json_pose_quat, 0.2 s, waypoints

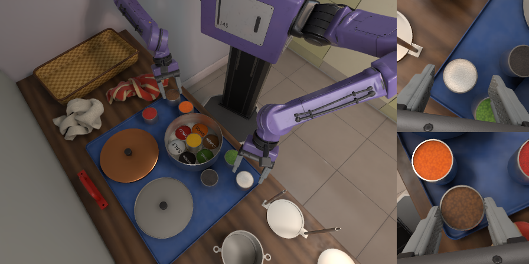R 380 -139 58, 23 34 -91, 82 -57 -1, 59. L 526 274 97, 45 6 -89, 13 -99 0, 75. Base. Camera 788 258 774, -39 -26 -88, -55 84 0
{"right": {"position": [0.380, -0.139, 0.058], "rotation": [0.099, -0.866, -0.455, -0.183], "gripper": 0.059}, "left": {"position": [0.526, 0.274, 0.097], "rotation": [0.015, -0.970, -0.066, -0.233], "gripper": 0.075}, "base": [0.000, 0.000, 0.000]}

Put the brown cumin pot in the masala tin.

{"right": {"position": [0.382, -0.130, 0.102], "rotation": [0.103, -0.856, -0.474, -0.180], "gripper": 0.046}}
